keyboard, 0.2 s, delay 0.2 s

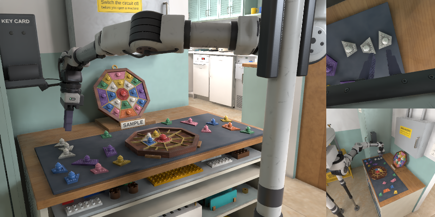R -338 286 920, -15 99 -7, -44 0 90, 25. Base. Camera 365, -1 24 97, 100 3 0

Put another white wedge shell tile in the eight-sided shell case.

> a3 f10
